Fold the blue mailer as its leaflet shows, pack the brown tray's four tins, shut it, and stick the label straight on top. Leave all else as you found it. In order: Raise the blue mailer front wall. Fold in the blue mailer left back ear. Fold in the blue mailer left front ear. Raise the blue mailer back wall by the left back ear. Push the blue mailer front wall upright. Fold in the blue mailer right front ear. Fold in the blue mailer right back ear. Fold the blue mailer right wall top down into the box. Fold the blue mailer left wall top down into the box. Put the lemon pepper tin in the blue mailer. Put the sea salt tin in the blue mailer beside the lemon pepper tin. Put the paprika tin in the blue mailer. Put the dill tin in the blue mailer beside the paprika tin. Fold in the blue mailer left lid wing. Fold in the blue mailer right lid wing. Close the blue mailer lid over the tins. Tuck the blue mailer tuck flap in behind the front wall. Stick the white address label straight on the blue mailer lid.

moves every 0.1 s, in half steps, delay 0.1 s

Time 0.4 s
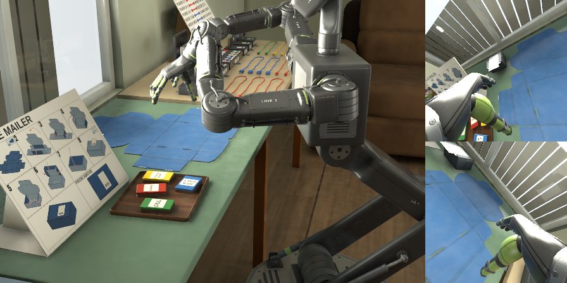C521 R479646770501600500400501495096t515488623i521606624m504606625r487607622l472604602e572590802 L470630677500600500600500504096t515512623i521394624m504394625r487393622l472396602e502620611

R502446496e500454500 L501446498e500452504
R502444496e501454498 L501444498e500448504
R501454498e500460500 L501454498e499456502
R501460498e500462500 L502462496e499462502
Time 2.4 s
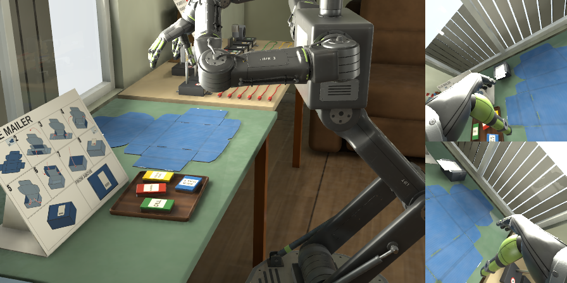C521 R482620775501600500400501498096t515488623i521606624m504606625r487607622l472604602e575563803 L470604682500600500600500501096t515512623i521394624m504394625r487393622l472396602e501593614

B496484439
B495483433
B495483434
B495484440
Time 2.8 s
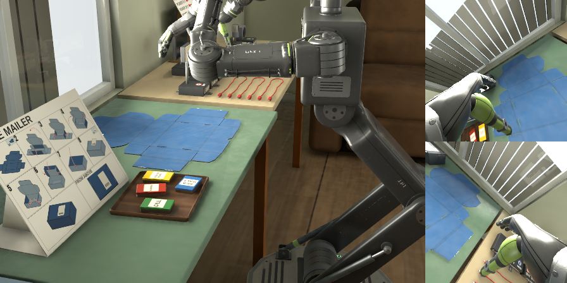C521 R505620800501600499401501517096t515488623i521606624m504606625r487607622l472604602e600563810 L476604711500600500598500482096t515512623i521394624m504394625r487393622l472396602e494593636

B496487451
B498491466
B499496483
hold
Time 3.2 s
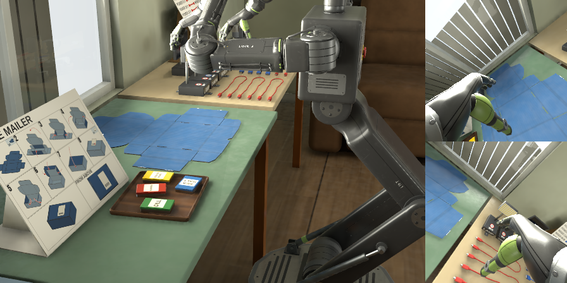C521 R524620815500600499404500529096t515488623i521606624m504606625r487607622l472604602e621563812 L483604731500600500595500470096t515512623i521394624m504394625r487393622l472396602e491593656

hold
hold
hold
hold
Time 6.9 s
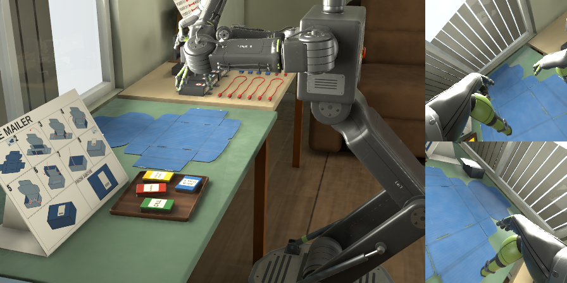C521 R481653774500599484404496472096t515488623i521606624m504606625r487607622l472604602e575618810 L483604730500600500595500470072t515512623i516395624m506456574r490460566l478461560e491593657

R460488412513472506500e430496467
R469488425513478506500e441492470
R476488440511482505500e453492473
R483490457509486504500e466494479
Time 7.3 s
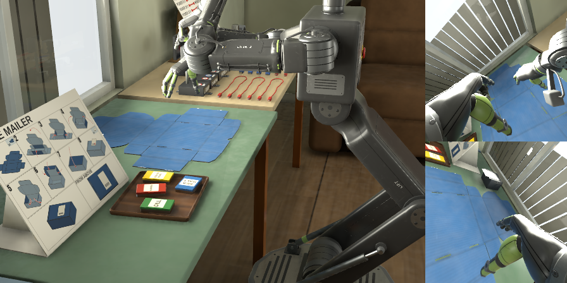C521 R471652756499600494412496452096t515488623i521606624m504606625r487607622l472604602e560618803 L483604730500600500595500470072t515512623i516395624m506456574r490460566l478461560e491593657

R491494473505490503500e478498485
R497496488e490498493
hold
hold
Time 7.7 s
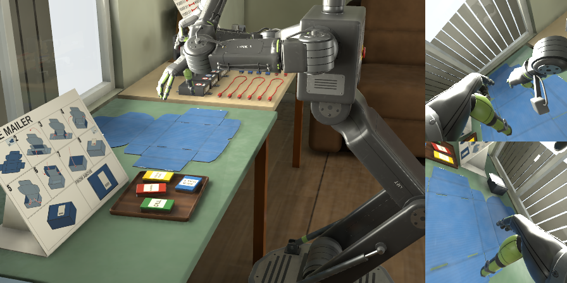C521 R469651750497600498416497446096t515488623i521606624m504606625r487607622l472604602e555616800 L483604730500600500595500470072t515512623i516395624m506456574r490460566l478461560e491593657

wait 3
R502496496
R503496495
hold
hold
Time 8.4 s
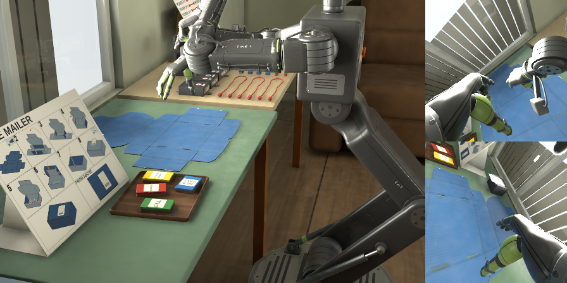C521 R469651750497600498416496446096t515488623i521606624m504606625r487607622l472604602e555616800 L483604730500600500595500470072t515512623i516395624m506456574r490460566l478461560e491593657

R491528482500490500500 L503536466501510503500t500498501i499504501e486504440
R476558466500482500500 L505574434503520504500t500488501i499517499e478504379
R470574457503478499500 L503592415504524502500i500516498e487518365
R472568460502478501500 L505592416502526501500t500487501i500513493e501542377
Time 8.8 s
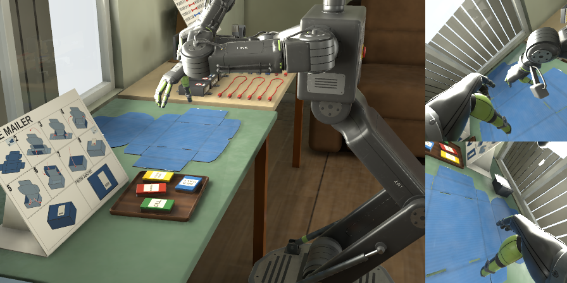C521 R465659746497600497421496439096t515488623i521606624m504606625r487607622l472604602e552619796 L483614722498600501592502461060t515507624i515407625m506456574r490460566l478461560e489593645

R485542475500486500500 L508592422501526503500i501511484e514558383
R496512494 L509590425503524504500t500497497i500504492e527562382
L510592423503524504500t500494493i500503493e542566385
L510592427501524503500t500490485i500502496
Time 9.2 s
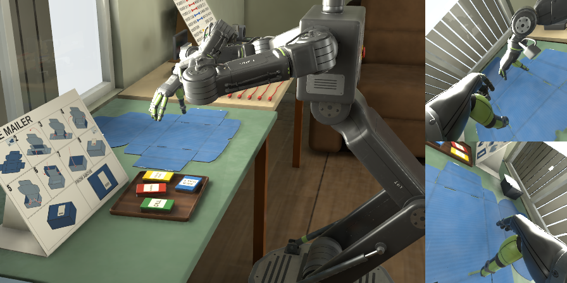C521 R462667741498600498427497432096t515488623i521606624m504606625r487607622l472604602e548622790 L484634705496600503583505445043t515496624i516419612m506456574r490460566l478461560e491604619

L524592454501524503500t501488491i500504499l501500499
L544590488501520503500t501487501i502512495m500500498r500500498l501500498
L562578527501514503500t500502501i500500499m500501500r500499500l500500499
L574562559500510500500t499501493i500498498m500500501r500499500
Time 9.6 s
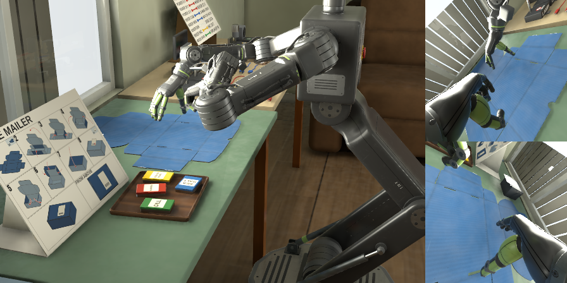C521 R462667741498600498426497432096t515488623i521606624m504606625r487607622l472604602e548622790 L491654698495600505573507432024t516481616i517428607m506456573r490460565l479461559e501616603

L579556575500508500500t500503491i499493501m500500501r500500501e495556584
L578554575500506500500l500500501e502554589
L578554573500506500500t500501498i500499500e511556589
L573550566500506500500e518552584
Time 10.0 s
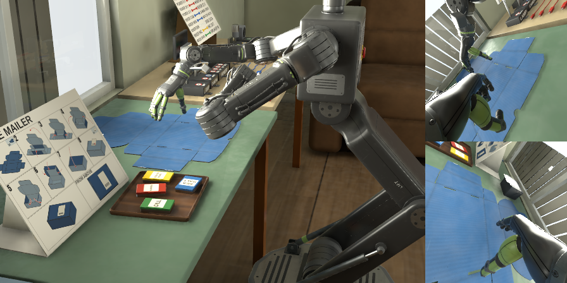C521 R462667741498600498426497432096t515488623i521606624m504606625r487607622l472604602e548622790 L507667714495600505569507428030t516484608i516422608m506457574r490460566l478461560e501628618

L546528542e514530551
L517508515e505510518
hold
hold
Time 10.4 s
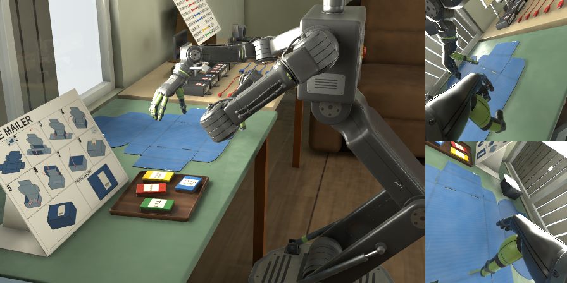C521 R462667741498600498426497432096t515488623i521606624m504606625r487607622l472604602e548622790 L515672721495600505568507427030t516485607i516422607m506457574r490460566l478461560e503635630

hold
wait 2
L502496496
hold
hold
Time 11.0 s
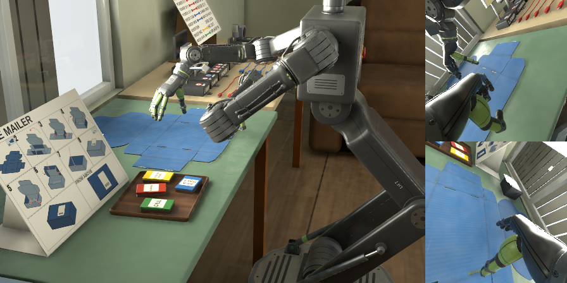C521 R462667741498600498426497432096t515488623i521606624m504606625r487607622l472604602e548623790 L515672721495600505568507427030t516485607i516422607m506457574r490460566l478461560e503635630

hold
R503508499
R503524499
R501530498
R501522498
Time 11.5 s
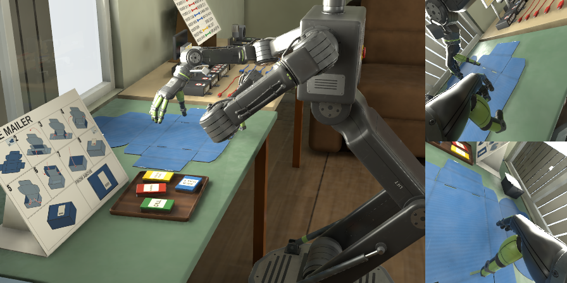C521 R462670741498600498426497432096t515488623i521606624m504606625r487607622l472604602e548624790 L515672721495600505568507427030t516485607i516422607m506457574r490460566l478461560e503635630

R501514498
R501512498
R503512499
R503512499
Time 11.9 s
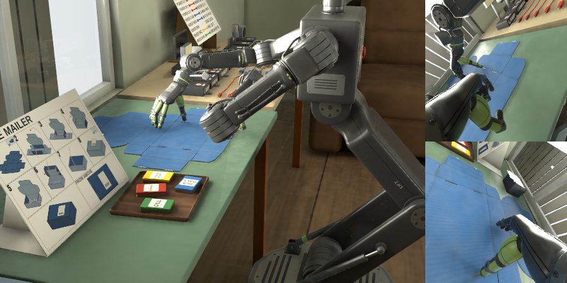C521 R462674741498600498426497432096t515488623i521606624m504606625r487607622l472604602e549625789 L515672721495600505568507427030t516485607i516422607m506457574r490460566l478461560e503635630

R502512501
R501512498
R501510498
hold
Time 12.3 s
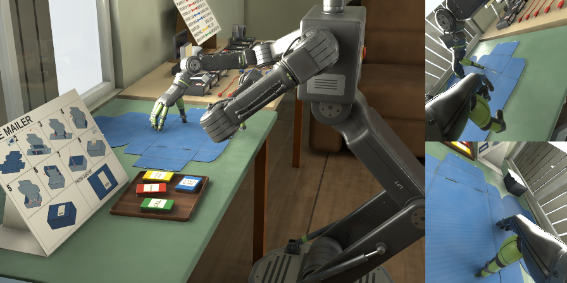C521 R462676741497600498426496432096t515487623i521606624m504606625r487607622l472604602e549626788 L515672721495600505568507427030t516485607i516422607m506457574r490460566l478461560e503635630

hold
L496514500
R502514501t500502501m500502500 L492526498
R503516499 L495522497
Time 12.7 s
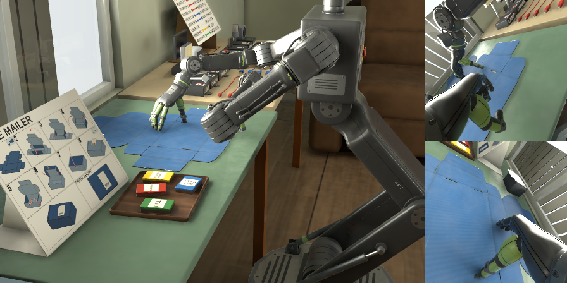C521 R462676741497600497426496432096t515486622i521606624m504605625r487607622l472604602e549627788 L514674721495600505568507427030t516485607i516422607m506457574r490460566l478461560e504635629

R504520500t500503501
R504524500t500504501
Rm499503501
R504526500t500505502m499504501
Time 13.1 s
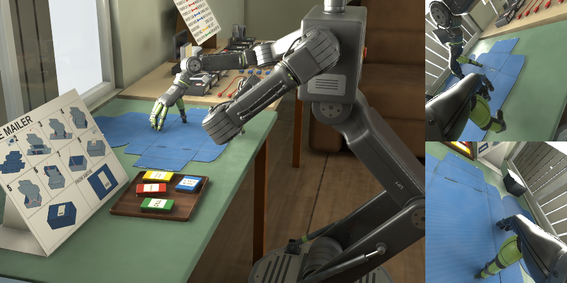C521 R462676741497600497426496433096t515485622i521606624m505605625r487607622l472604602e549627788 L514676721495600505568507427030t516485607i516422607m506457574r490460566l478461560e504636628

R504528502t500506502
R504530502t500507502 L496500498
Rm499505500 L496500500
Rt500508503
Rm498506500 L497500501
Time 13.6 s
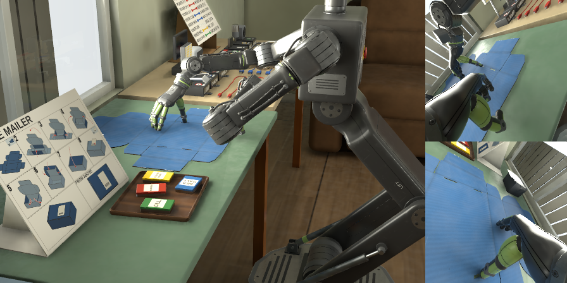C521 R462676741496600497426495433096t515485622i521606624m505604625r487607622l472604602e549627788 L514676721495600505568507427030t516485607i516422607m506457574r490460566l478461560e504636628

Rt500509503
Rt500509503m498506500
Rt500510503m498506500 L497502501
Rm498506500 L497508501
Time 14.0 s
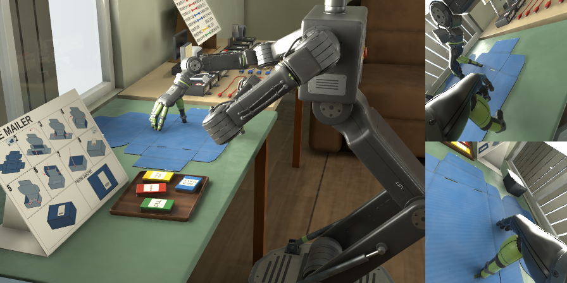C521 R462676741496600497426495432096t515486622i521606624m504606625r487607622l472604602e549627788 L514676721495600505568507427030t516485607i516422607m506457574r490460566l478461560e504636628

L498512499
Rt499510503 L498512499
L496512500
L496512500
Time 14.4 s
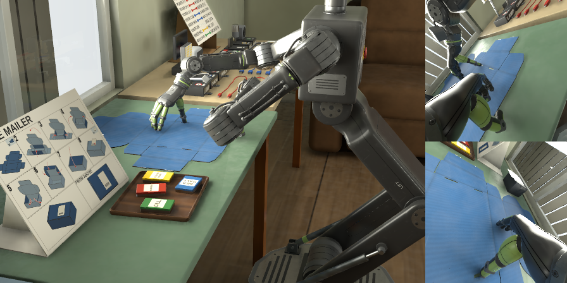C521 R462676741497600498426496432096t515486623i521606624m504608625r487607622l472604602e549627788 L514678721495600505568507427030t516485607i516422607m506457574r490460566l478461560e505637628

Rt499511503 L496512498
Rm499503500 L498512499
L497500501
Rt500511503
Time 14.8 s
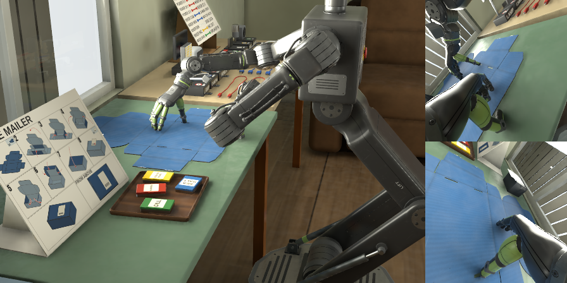C521 R462676741497600498426496433096t515487623i521606624m503608625r487607622l472604602e549627788 L514680721495600506568507427030t515484607i516422607m506457574r490460566l478461560e506637627

Rm500501500
Rt500512503
hold
Rm499501501
Rt499513504m499500501 L496500498
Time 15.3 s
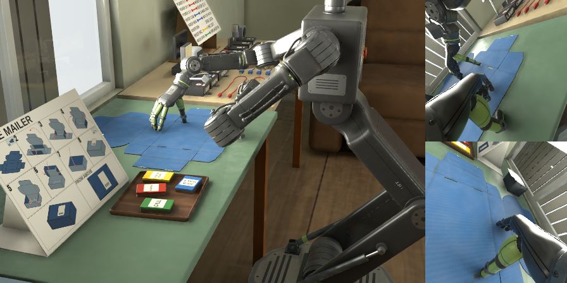C521 R462676741497600498426496433096t515486622i521606624m504608625r487607622l472604602e548627788 L514679721495600505568507427030t516485607i516422607m506457574r490460566l478461560e506637628

L491502500
Rt499514504m499499501 L488502503
L485502504
L485504504t500500499
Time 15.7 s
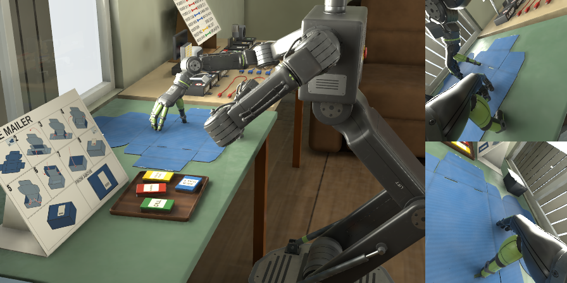C521 R462676741497600498426496433096t515487623i521606624m504608625r487607622l472604602e548627788 L513679721495600505568507427030t516485607i516422607m506457574r490460566l478461560e505637627

Rm500498502 L488504503
L488504501
Rt500514504
R503532499
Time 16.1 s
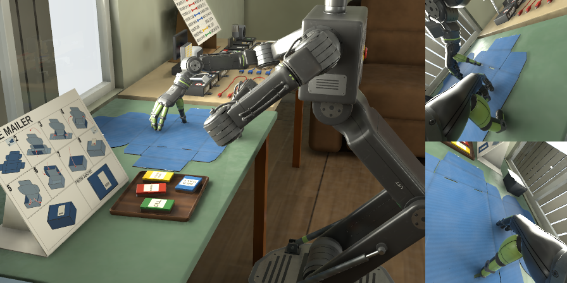C521 R462676741496600498426496433096t515487623i521606624m504608625r487607622l472604602e549627788 L511679722496600505568507427031t517485607i516422607m506457574r490460566l478461560e505637628

Rm500497501
hold
Rt500514504 Lt498499499
Rt500515504m500496501 L490504502500498500500
L488502503
L486498502
Rm501496501 L486494502
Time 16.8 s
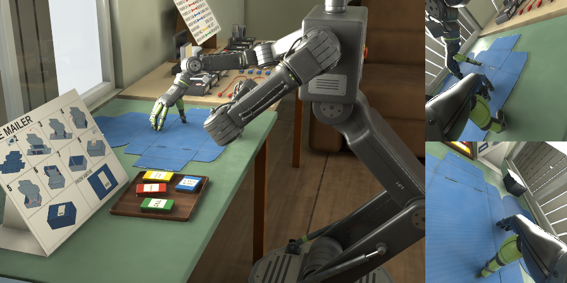C521 R462676741496600498426496433096t515487623i521606624m503608625r487607622l472604602e549627787 L511679722496600505568506427031t517485607i516422607m506457574r490460566l478461560e505637628

Rm501495501 L485490504t497498499
Rt500516504 L485486504
L485482504
Rt501516504m501494502 L485480504t496496498
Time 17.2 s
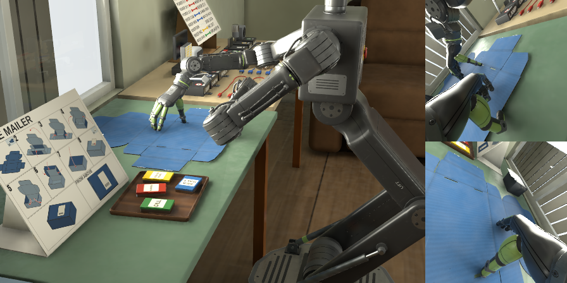C521 R462676741497600498426496433096t515487623i521606624m503608625r487607622l472604602e548627787 L510678722496600505568506427033t517487608i516422607m506457574r490460566l478461560e504636628

L484478506
Rm502493502 L481476507t496495497
L480474506
Rt503514503m502492502 L480476504t496494496
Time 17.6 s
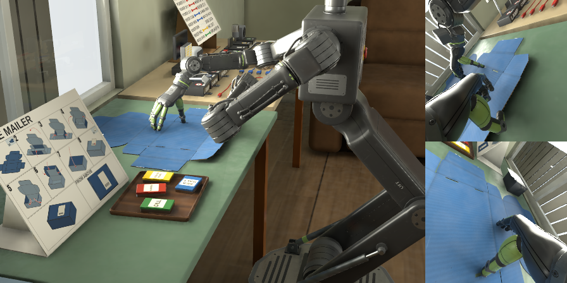C521 R461676741497600499426497433096t513488623i521606624m503609625r487607622l472604602e548627787 L509674722496600505568506427033t517487609i516422607m506457574r490460566l478461560e503635629

Rm502491502 L493490501t501500500
Lt502503501
R509532500
Rt503515504m502491502 Lt501502501
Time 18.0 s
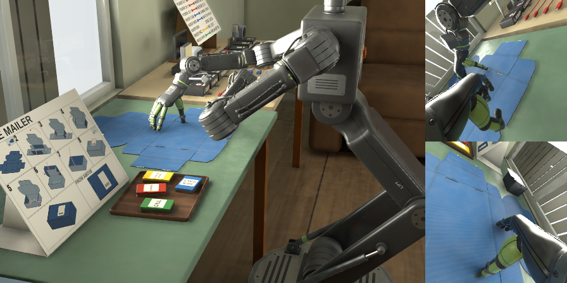C521 R461676741497600498426497433096t514487623i521606624m504608625r487607622l472604602e548626787 L507671723495600505568507427028t515482606i516422607m506457574r490460566l478461560e502633629

L504502497
Rm502490502 L520508494
Rt503516504 L531518490
L523530493
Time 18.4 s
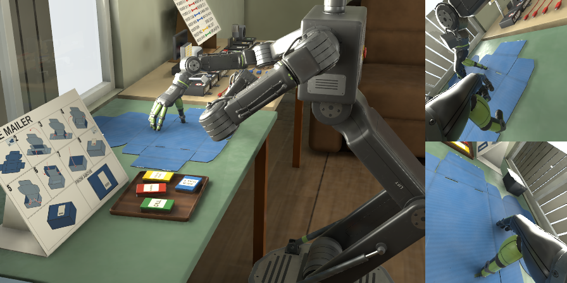C521 R461676741497600498426496433096t515487623i521606624m504608625r487607622l472604602e548627787 L509672722495600505568507427030t515484607i516422607m506457574r490460566l478461560e503634629

Rm501490502 L508536497
Rm501489502 L503524499
hold
hold
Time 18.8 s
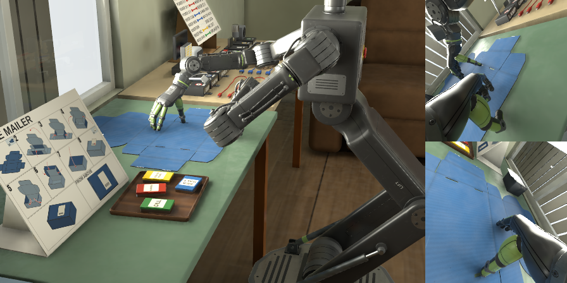C521 R461676741497600498426496433096t515488623i521606624m504608625r487607622l472604602e548627787 L512678721495600505568507427030t516484607i516422607m506457574r490460566l478461560e506637628

Rm501488502 L498500499
L498506499
L498510499
L498512499
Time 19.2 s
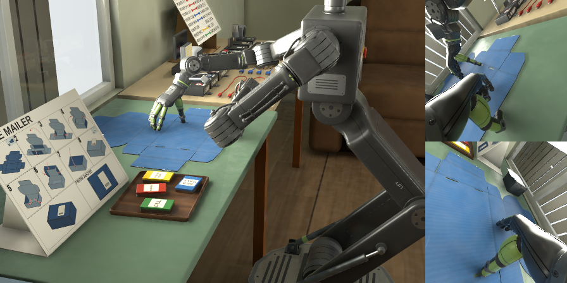C521 R461676741497600498426496433096t515488623i521606624m504608625r487607622l472604602e548627787 L512679721495600505568507427030t516484607i516422607m506457574r490460566l478461560e506638628

Rm501487502 L498510499
L498500499
hold
Rt504515504 Lt501501500
